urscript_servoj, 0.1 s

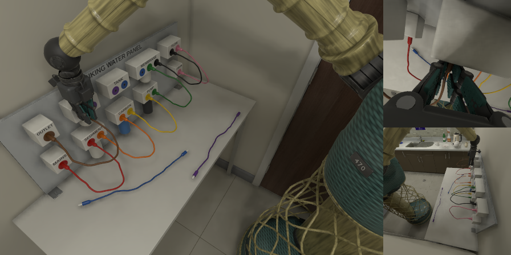R joints 127 10 -6 74 -4 -51 35, 894 -400 310, 1 -3 -100, -70 -72 2, 13. Torso joints 781. Base. Camera 683 231 867, -17 -67 -72, -98 20 4
servoj([2.2157, 0.1816, -0.1005, 1.2998, -0.0743, -0.8876, 0.6136])
rq_move(225)
set_torso([0.781])
set_base([0.000, 0.000, 0.0000])

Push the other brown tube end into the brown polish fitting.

servoj([2.2155, 0.1809, -0.1048, 1.2970, -0.0778, -0.8701, 0.6143])
rq_move(254)
set_base([0.000, 0.000, -0.0003])
